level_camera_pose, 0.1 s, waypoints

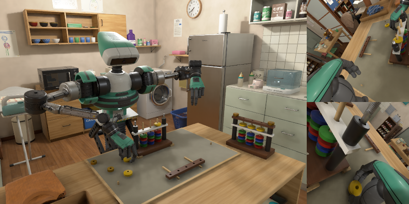R -131 532 916, 1 100 0, 92 -1 -40, 34, tips 15 20 125, 24 68 125, 7 69 126, -10 41 66, -21 39 59. L 218 328 1170, 0 100 0, 7 0 100, 54, tips 15 -12 125, 23 -81 126, 6 -81 126, -10 -40 66, -21 -39 59. Base. Camera 557, 0 27 96, 100 2 0
R467633479501600500592499460034t500500500i500500500m500500500r500500500l500500500 L554582543500600500507500600054t500500500i500500500m500500500r500500500l500500500 B500500500

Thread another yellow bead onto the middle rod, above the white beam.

R467633479501600500591499459031t500503499i500496500m500498499 Li501500500
